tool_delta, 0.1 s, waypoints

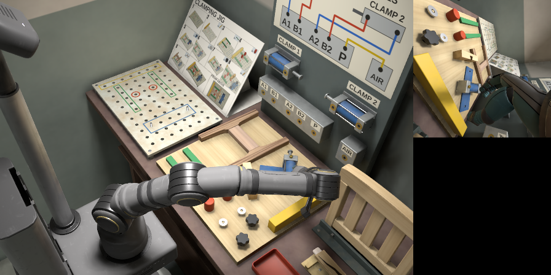R 282 916 716, 42 86 29, -57 0 82, 47, tips 13 11 105, 18 74 107, 3 68 105. Base. Camera 1078, 0 71 70, 100 0 0

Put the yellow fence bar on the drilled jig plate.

R501499500500501501496t500501500i500493499m500499500 B499500500
